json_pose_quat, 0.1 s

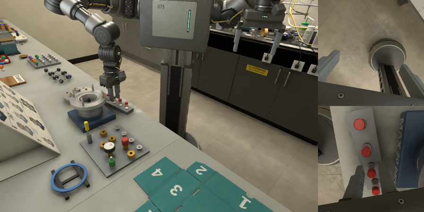R 440 -194 50, 0 0 -100, 94 -34 0, 26. L 424 345 323, 0 0 -100, 0 -100 0, 110. Base. Camera 1168 205 517, -82 -21 -53, -26 96 3
{"right": {"position": [0.440, -0.194, 0.050], "rotation": [0.001, -0.819, -0.574, -0.001], "gripper": 0.026}, "left": {"position": [0.424, 0.345, 0.323], "rotation": [0.000, 1.000, 0.000, 0.000], "gripper": 0.110}, "base": [0.000, 0.000, 0.000]}

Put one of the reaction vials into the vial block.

{"right": {"position": [0.441, -0.194, 0.050], "rotation": [0.001, -0.819, -0.574, -0.002], "gripper": 0.012}}
